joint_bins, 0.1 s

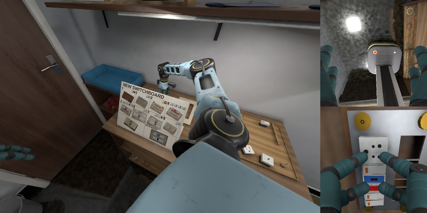R joints 97 70 -124 56 -72 69 63, 452 -606 86, 0 -1 -100, -15 99 -1, 15, tips 19 -16 131, 19 16 131, -19 14 109, -19 -13 109. L joints 117 30 -114 84 -66 84 -42, 522 142 271, 0 0 -100, 0 -100 0, 112, tips 19 66 131, 19 -66 131, -19 -66 131, -19 66 131. Torso joints 701. Base. Head -54 46. Camera 101 -67 623, 40 -57 -72, -81 -58 0

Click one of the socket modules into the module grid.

126 127 128 127 129 127 127 35 128 128 128 128 128 128 128 128 128 128 128 128 128 128 128 128 128 128 128 255 128 128 128 128 128 128 128 128 128 128 128 128 128 128 128 128 128 128
